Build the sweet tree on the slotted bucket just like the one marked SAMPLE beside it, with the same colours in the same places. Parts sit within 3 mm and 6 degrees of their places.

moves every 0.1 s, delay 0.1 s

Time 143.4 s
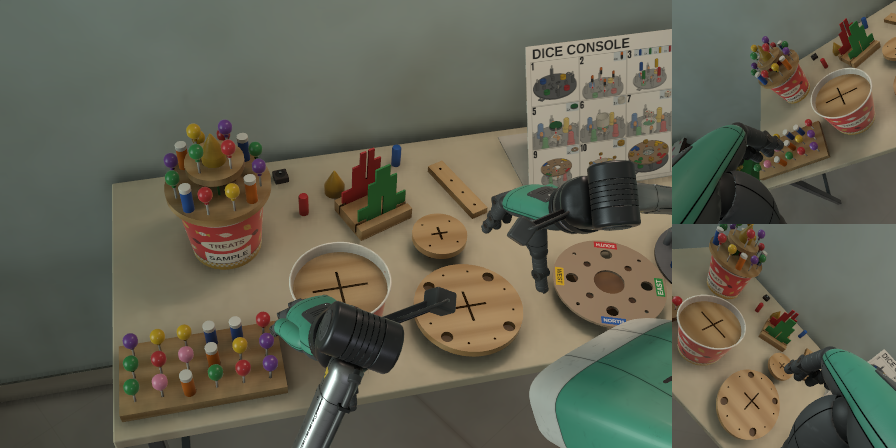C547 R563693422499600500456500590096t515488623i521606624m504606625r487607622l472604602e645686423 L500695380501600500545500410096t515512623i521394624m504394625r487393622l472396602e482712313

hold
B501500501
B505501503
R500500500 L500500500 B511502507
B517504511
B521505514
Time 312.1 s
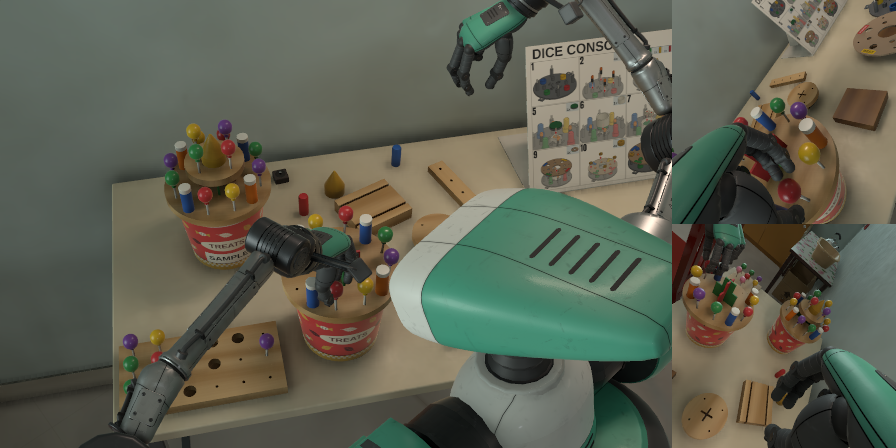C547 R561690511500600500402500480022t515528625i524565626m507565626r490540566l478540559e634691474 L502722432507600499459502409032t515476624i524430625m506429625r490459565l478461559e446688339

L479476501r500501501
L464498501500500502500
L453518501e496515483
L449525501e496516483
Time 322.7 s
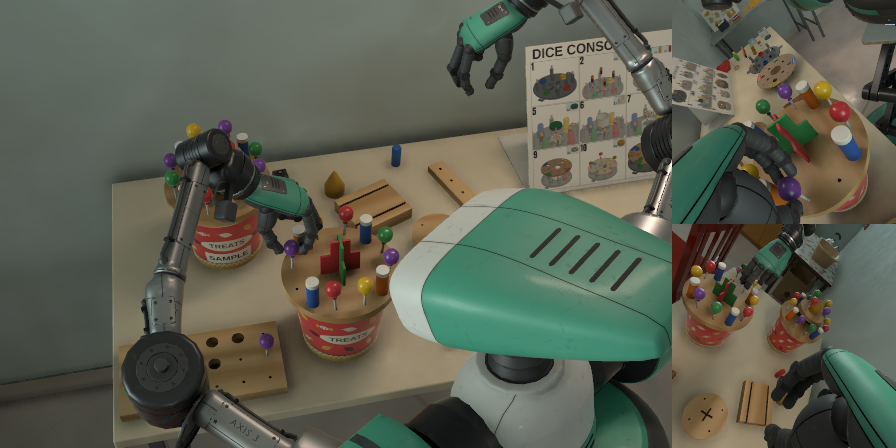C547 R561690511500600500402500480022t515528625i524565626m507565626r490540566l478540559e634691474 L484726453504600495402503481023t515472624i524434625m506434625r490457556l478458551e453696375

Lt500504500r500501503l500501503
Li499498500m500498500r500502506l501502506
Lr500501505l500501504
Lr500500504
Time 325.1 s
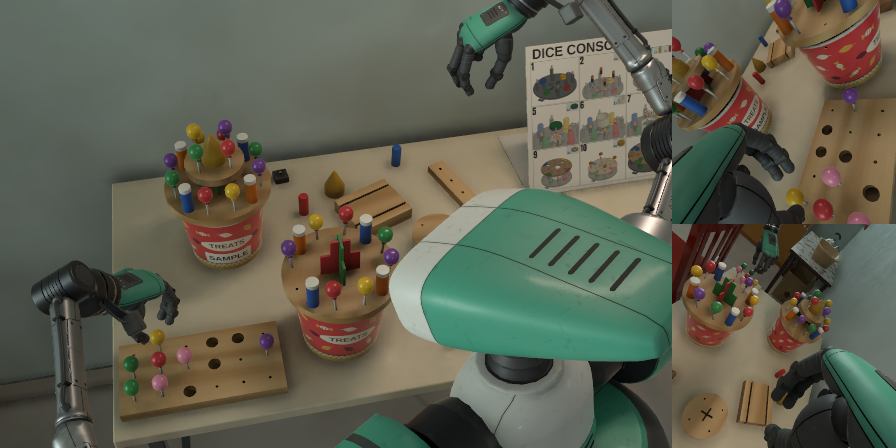C547 R561690511500600500402500480022t515528625i524565626m507565626r490540566l478540559e634691474 L429747428501600499447500415032t515476624i523430625m506429625r490459566l478461560e443705333

L477516489500491501500
L486510494
L494504497
hold
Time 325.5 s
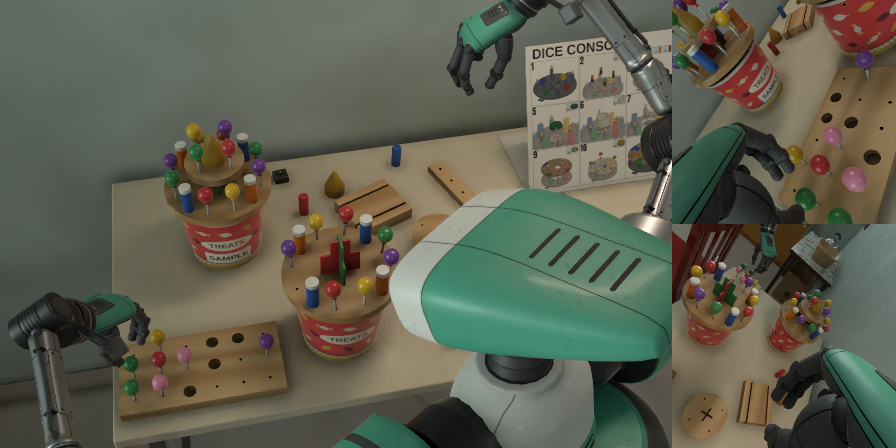C547 R561690511500600500402500480022t515528625i524565626m507565626r490540566l478540559e634691474 L419754423500600500459500409032t515476624i523430625m506429625r490459566l478461560e443707329

L500499500500499500500
hold
hold
L501509500
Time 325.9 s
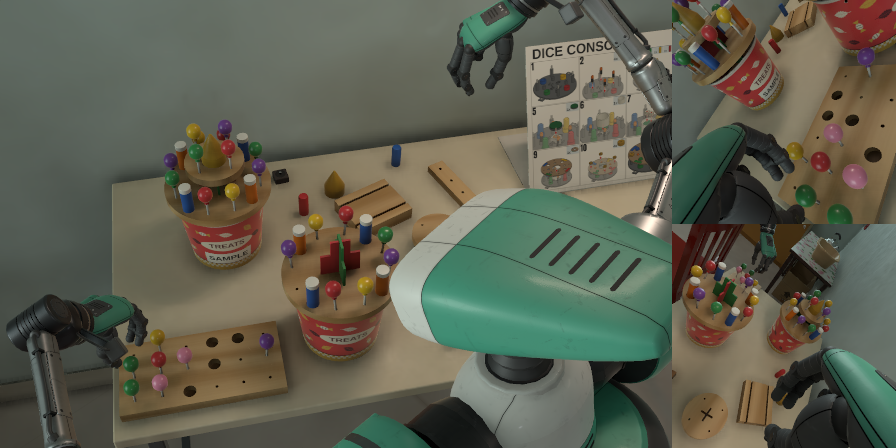C547 R561690511500600500402500480022t515528625i524565626m507565626r490540566l478540559e634691474 L419754423500600500460500409032t515476624i523430625m506429625r490459566l478461560e443707329

L501518500
L501523500
L501519500
L501512500
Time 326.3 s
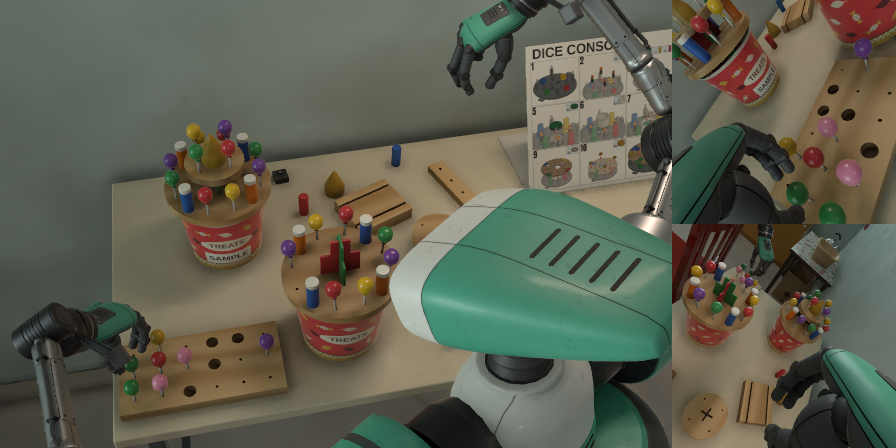C547 R561690511500600500402500480022t515528625i524565626m507565626r490540566l478540559e634691474 L419761424500600500460500409032t515476624i523430625m506429625r490459566l478461560e443709329

hold
hold
hold
Lt500497500i500504500m500504500
hold
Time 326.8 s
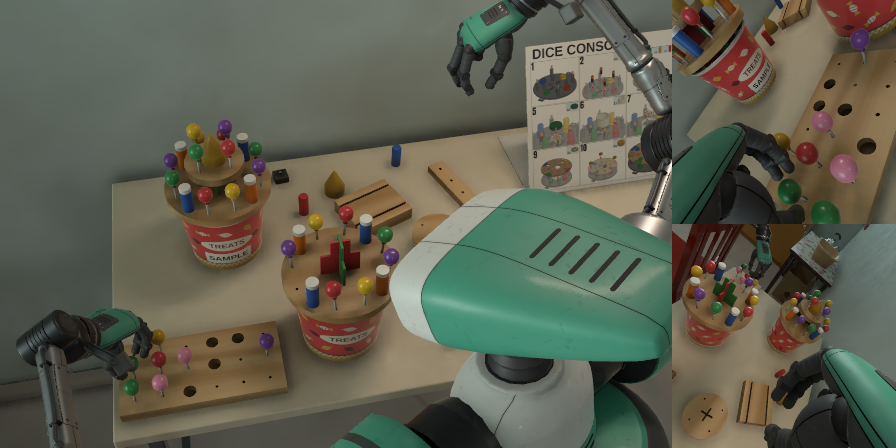C547 R561690511500600500402500480022t515528625i524565626m507565626r490540566l478540559e634691474 L419763424500600500459500409032t515476624i523430625m506429625r490459566l478461560e443710329

Lt500497500m500504500
Lt500497500i500504500m500504500
Lm500504500
Lt500497500i500504500
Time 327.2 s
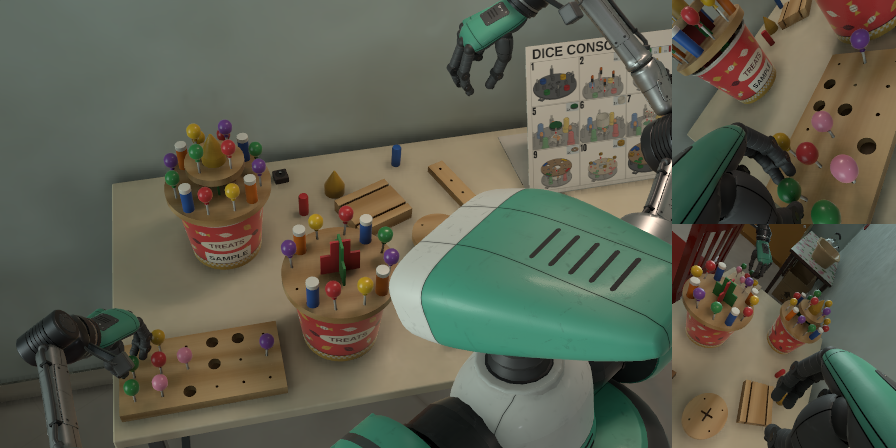C547 R561690511500600500402500480022t515528625i524565626m507565626r490540566l478540559e634691474 L419763424500600500459500409023t515472624i523435625m506435625r490459566l478461560e443710329

Lm500502500
Li500501500
Lt501493498i500502499m500503498r500500498l501500498
Lt501488496i499505498m500506497r500500497
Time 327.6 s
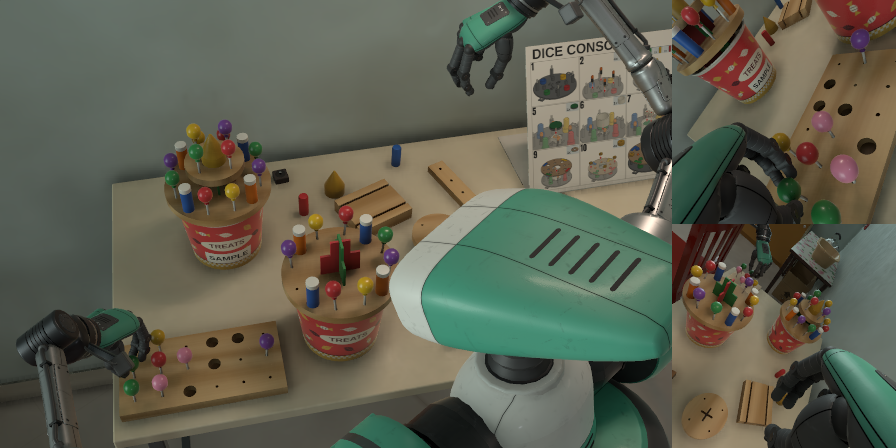C547 R561690511500600500402500480022t515528625i524565626m507565626r490540566l478540559e634691474 L419763424500600500459500409020t515471624i524437625m506437625r490459566l479461559e443710329

L500495499t501488496l501500497
L500487500t501488497i499506498m500506498r500500497
L500476500500501501500r500500497l501500497
L500467500500502501500r500500497
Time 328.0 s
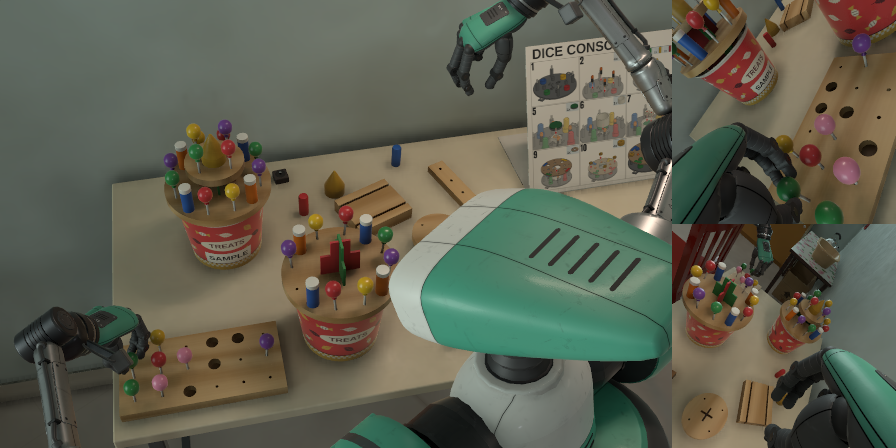C547 R561690511500600500402500480022t515528625i524565626m507565626r490540566l478540559e634691474 L419758424500600500459500409018t515470623i523438625m506437625r490460562l479461556e443709329

L505459501500504500500r500500497l500500498e500486503
L513454503500506500500r500500497l500500498e500484505
L527458507500507500500e500486505
L540468511500507500500r500499498l500499498e500489505
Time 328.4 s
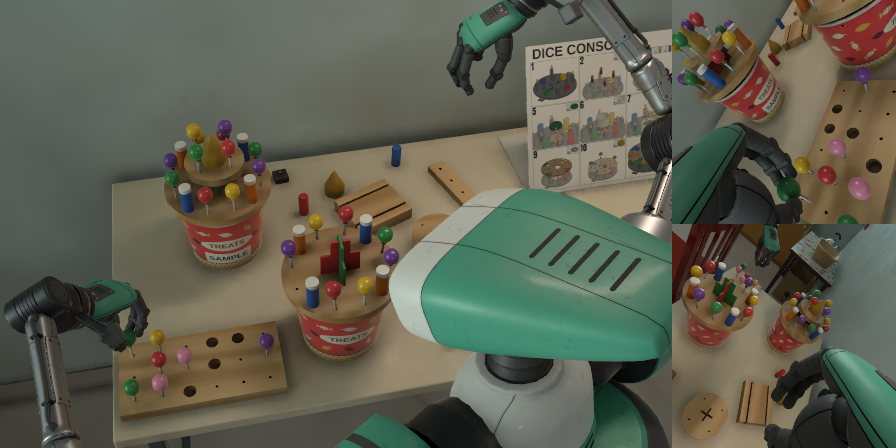C547 R561690511500600500402500480022t515528625i524565626m507565626r490540566l478540559e634691474 L422743424499600500454500411018t515470624i523438625m506437625r491460559l479461553e443705329

L549477513499507500500
L552480513499506500500
L552481513500506499500r499499499l500499499
L552481513500507499500
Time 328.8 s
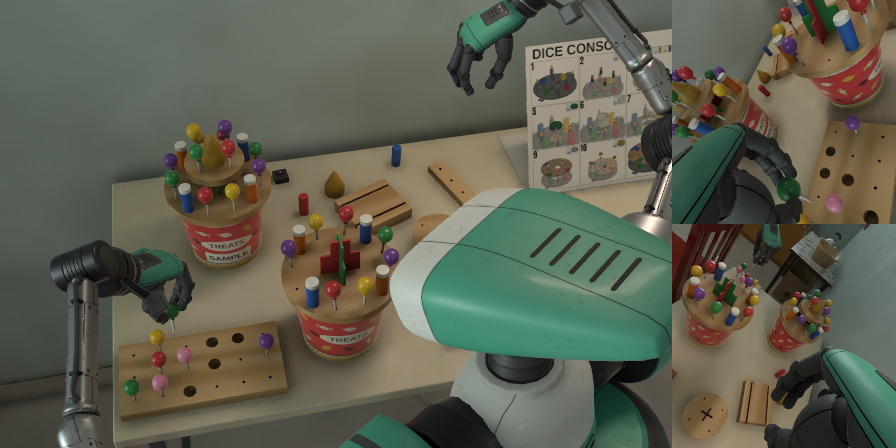C547 R561690511500600500402500480022t515528625i524565626m507565626r490540566l478540559e634691474 L444733430499600500445499416018t515470624i523438625m506437625r490459557l479460552e443700332

L552480513500507499500e501488513
L553481513500507499500r500499499l500499500
L553481513500506499500
L552482513500506500500
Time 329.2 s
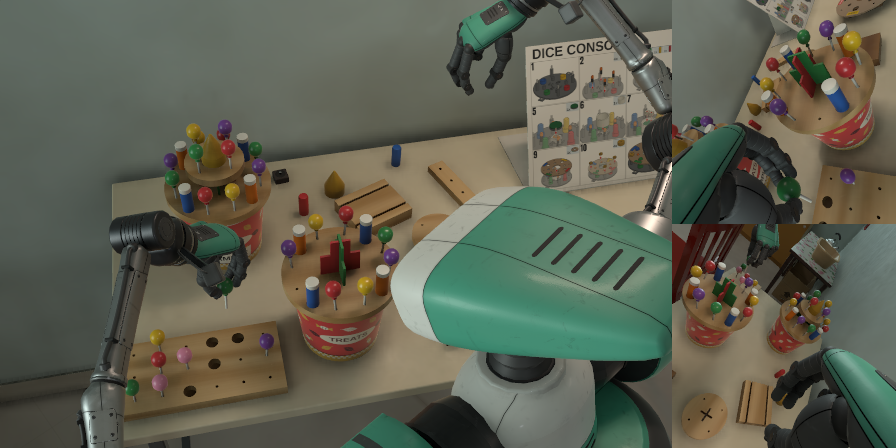C547 R561690511500600500402500480022t515528625i524565626m507565626r490540566l478540559e634690474 L465725436500600499437500422018t515470624i523438625m506437625r490458556l478458551e444696339

L549482513500506500500e503488523
L545484512500506500500e504487522
L537490509500505499500e504490518
L525496506
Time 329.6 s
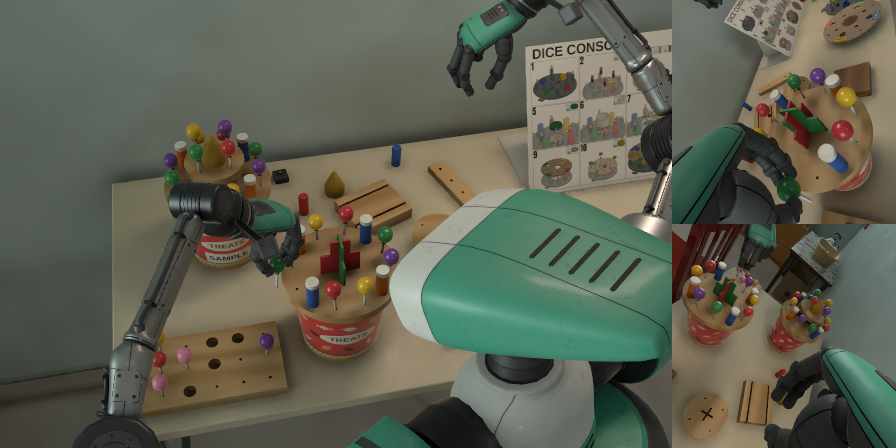C547 R561690511500600500402500480022t515528625i524565626m507565626r490540566l478540559e634691474 L483719441500600499431499427018t515470624i523438625m506437625r490457556l478458551e445691348

L514502503
L505504501500501500500
hold
hold
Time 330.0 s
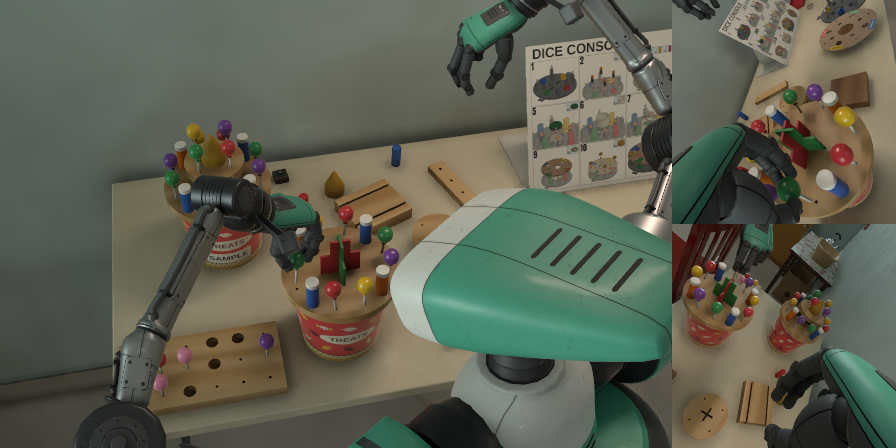C547 R561690511500600500402500480022t515528625i524565626m507565626r490540566l478540559e634690474 L487720442500600499430499428018t515470624i523438625m506437625r490457556l478458551e446691350

hold
hold
L499501499500500498500
L498504499499500496500
L498505499498500495500
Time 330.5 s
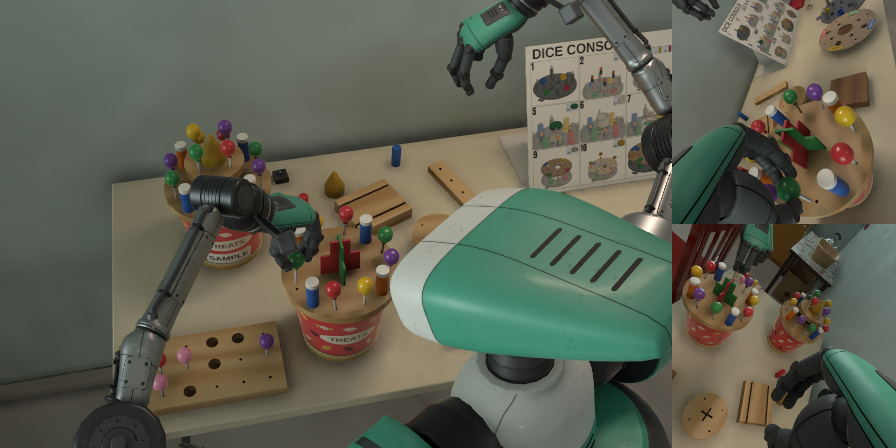C547 R561690511500600500402500480022t515528625i524565626m507565626r490540566l478540559e634690474 L487720442502600499430501428018t515470624i523438625m506437625r490457556l478458551e445692349

L498505499498500495500
L499505500
L499505501
L500505501
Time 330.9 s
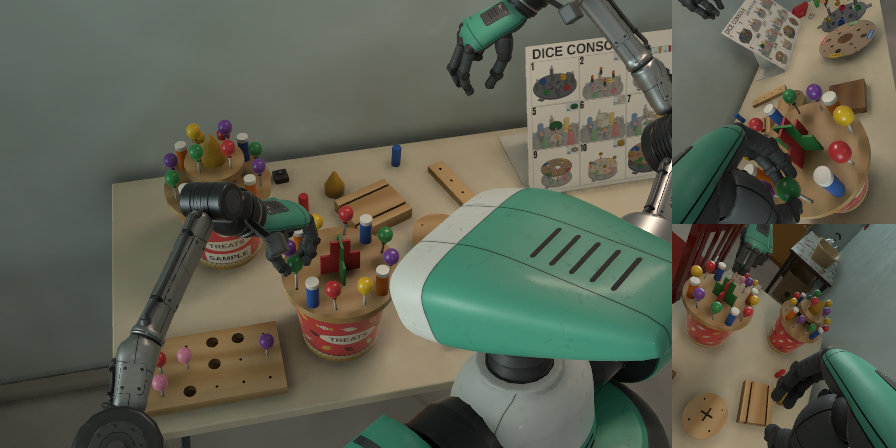C547 R561690511500600500402500480022t515528625i524565626m507565626r490540566l478540559e634690474 L486722442507600497430503428018t515470624i523438625m506437625r490457556l478458551e445694349

L500505502
L501505501
L501505500
L501505499
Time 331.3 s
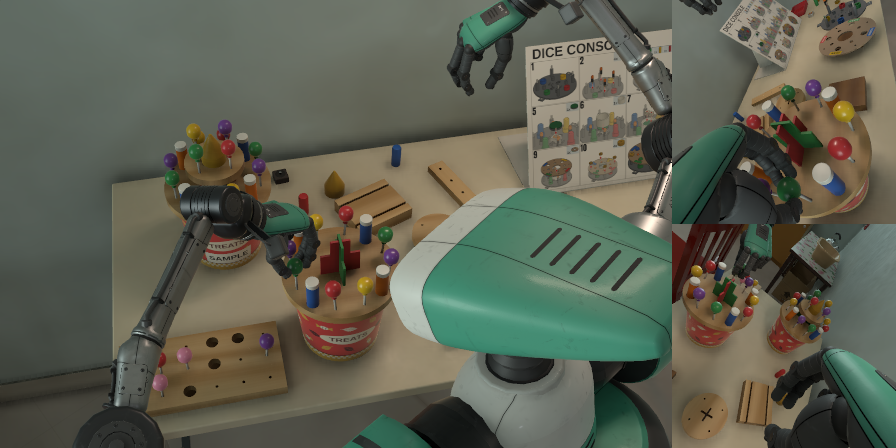C547 R561690511500600500402500480022t515528625i524565626m507565626r490540566l478540559e634690474 L486725443507600497430503428018t515470624i523438625m506437625r490457556l478458551e445695349

L500505498
hold
hold
L500500500
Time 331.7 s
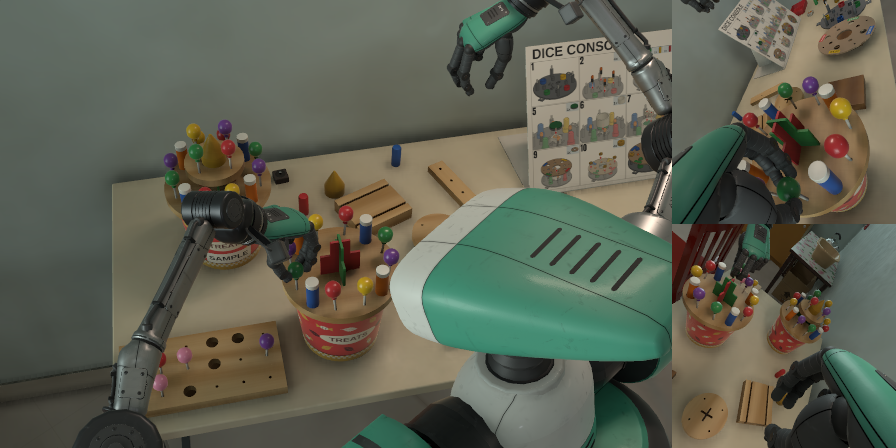C547 R561690511500600500402500480022t515528625i524565626m507565626r490540566l478540559e634690474 L486726442507600498430503428018t515470624i523438625m506437625r490457556l478458551e445695349

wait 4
Lt500488497i499505499
Rt500499500i500502500
Rt500488502i501516501m500508501r500500503l501499501
Rt498466500i500538496m500527500r499506523l501498512 L500500500
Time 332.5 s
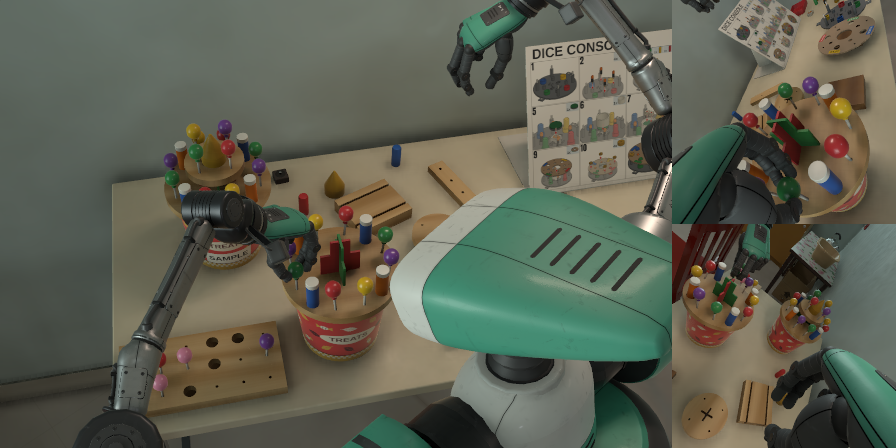C547 R561690511500600500402500480024t515527625i524567626m507566626r490540566l478540559e634690474 L486726442507600497430503428018t515470624i523437625m506437625r490457556l478458551e445695349

Rt498451491i499553486m498549491r496537546l498513536
Rt500451481i497545482m497551484r497578537l493553542
Rt500468482i497526486r497576515l490580515
Rt501484488i498511492r502547494l493566490
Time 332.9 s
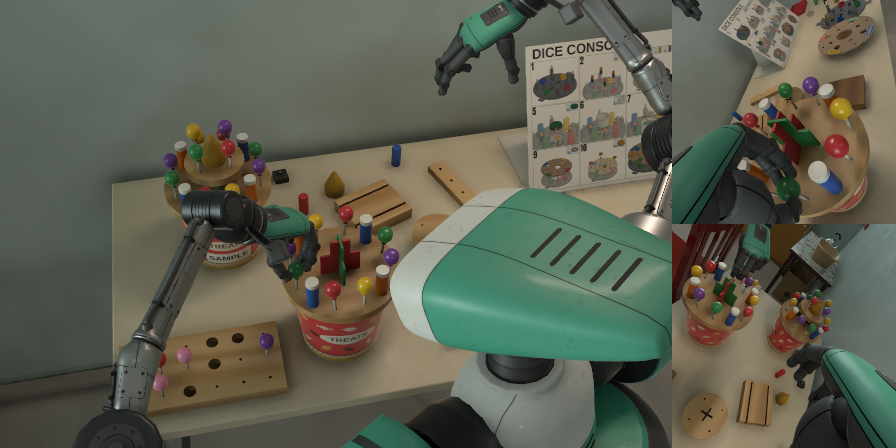C547 R561690511500600500402500480096t514473614i522623612m505619616r486595616l474571605e634690474 L486726442507600497430503428018t515470624i523437625m506437625r490457556l478458551e445695349

Rm500507495r502516494l498532482
Rr501511494l500511490
R500504499t501506505i500496504m500495504r500500502l502497504 Lt500493498i500503499m500504499
R498513497t500512510i500490509m500488510r500492508l502493507 Lt500499500i500501500m500501500
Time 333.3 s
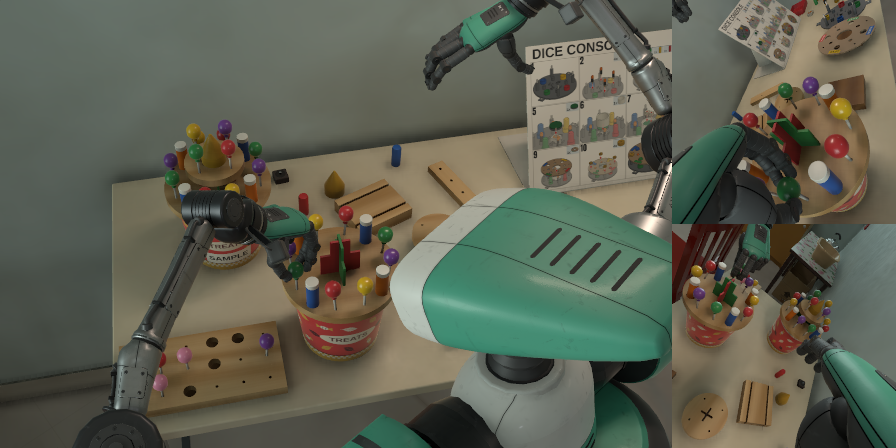C547 R561690511500600500402500480096t515464607i521629607m504630609r488628606l470622587e634691474 L486726442507600497430503428018t515470624i523437625m506437625r490457556l478458551e445695349

R497525495t500512509i500489509m500488509r500489509l502492508 Lt500501500i500499500m500499500
R495536493t500510506i500491506m500495504r500495504 Lt500501500i500498500m500498500
R495545491i500494504m500496503r500496502 L500496500t500502500i500498500m500498500
R494550490t500498500i500499500m500499500r500498501l500499501 L500486500t500502500i500497500m500497500
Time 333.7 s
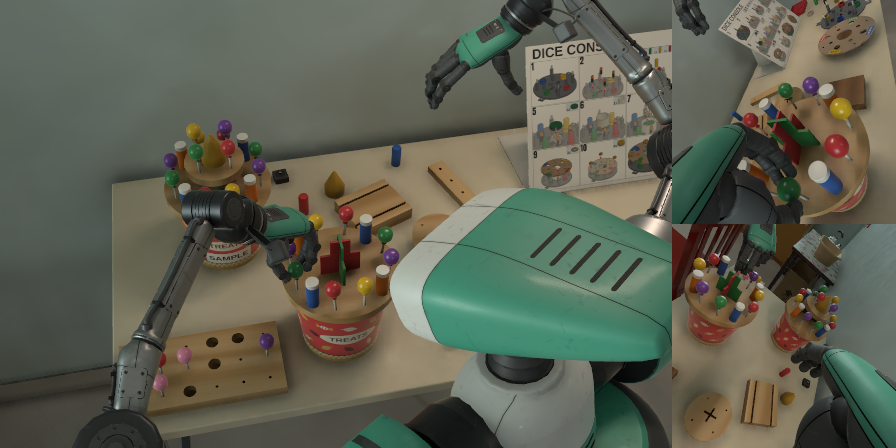C547 R560701509500600500402500480096t515477617i521617617m504618618r488618615l472614595e639697472 L486726442507600497430503428022t515472624i524436625m506435625r490457556l478458551e445695349

R494553489t500491495i500501500m500499501r500499501 L497477497t500505500i500495500m500495500r500501502l500501502
R493554489t500498498i500499501m500499500r500499501 L489473490m500495500r500503503l501502503
R493554489t500504502m500499501 L477477481500501501500i500497500r500502506l501502505
R493553489t500506503i500499500m500499500 L466488472500502502500e497502472
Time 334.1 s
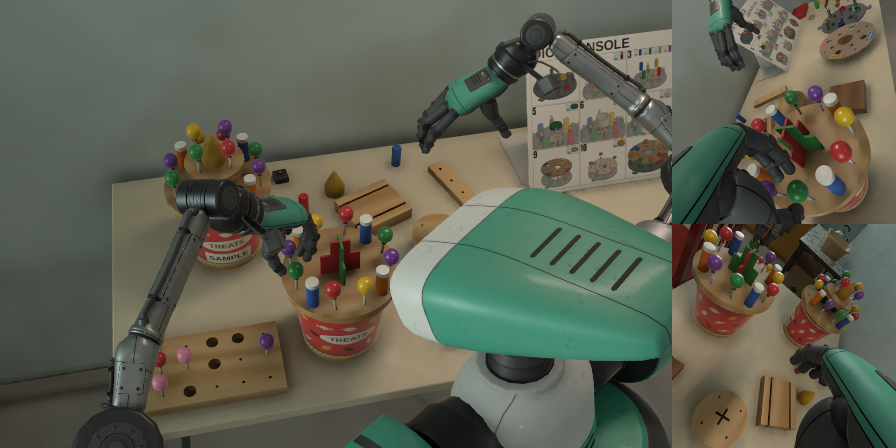C547 R557723505500600500402501480096t515474615i521616618m504616620r488616616l472613596e645703469 L483717440507600498430503428031t515476624i524431625m506430625r490460559l478460553e445693346

R493554489t500499499i500499500 L459498466501502502500i500499500r500500503e497506466
R493554489500501501500t500501500 L456502464501502501500r500500502l500500502e498508465
R494551489t500503501i500499501m500499500 L456502464500502501500r500500502e500508466
R495546490t500509504i500497502m500498501 L456503464500502502500r500500502l500500502e502506468
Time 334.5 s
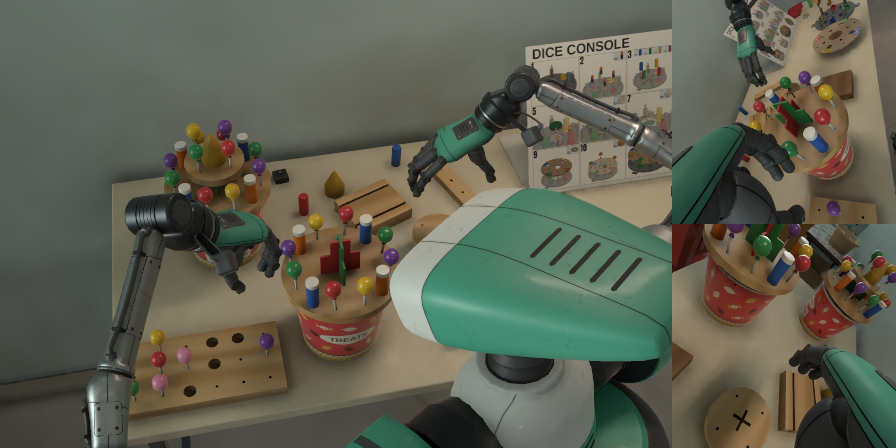C547 R554744501500600500402500481096t515477617i521615618m504615620r488615617l472613596e648708466 L467716426505600499428503430033t515477624i524429625m506429625r490460563l479461557e444696333

R495539492t500500501i500500501m500500501 L456502464500502502500r500500502l500500502
R496532493t500497499m500501500 L456503463500502502500
R497523495t500497498i500501499 L457504465500502502500r500500501
R499511498t500499499 L461503468
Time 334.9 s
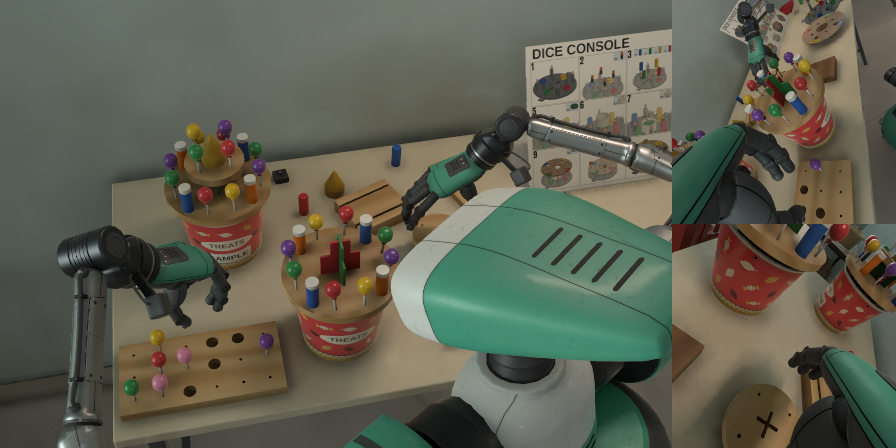C547 R552760498500600500402500481096t515479618i521615619m504615620r488615617l472613596e649708466 L450717411502600500426501432033t515477624i524429625m506429625r490460566l478461559e445699321

R500503500 L467502473500501502500
L474501479
L482500485500501501500
L491500493
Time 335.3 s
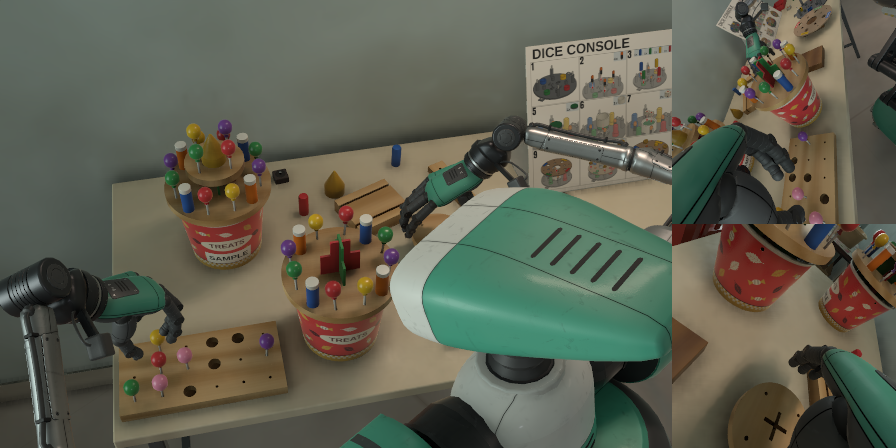C547 R552761497500600500402500481096t515479618i521615619m504615620r488615617l472613596e649708466 L437718401500600500426501433033t515477624i524429625m506429625r490460566l478461559e446701317

hold
hold
hold
R501504500
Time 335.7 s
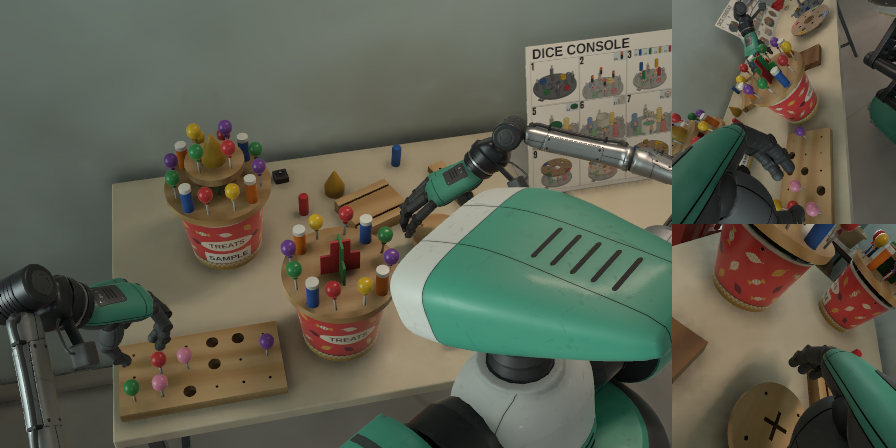C547 R552761498500600500402500481096t515479618i521615619m504615620r488615617l472613596e649708466 L436718400500600500425500434033t515477624i524429625m506429625r490460566l478461559e446701317

R501508500
R501511501
R501511501
R501511501
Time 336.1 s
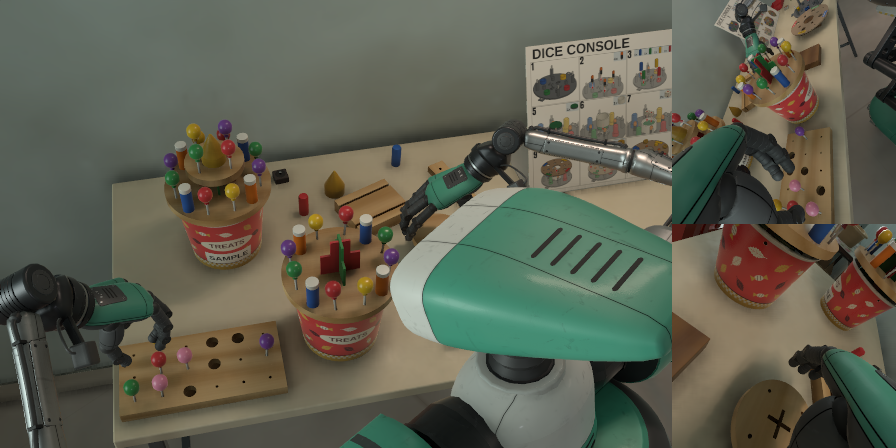C547 R552765498500600500402500481096t515479618i521615619m504615620r488615617l472613596e649709466 L436718400500600500425500434033t515477624i524429625m506429625r490460566l478461559e446701317

R501510500
R501509500499500500500
R501508500
R501505501500500500500
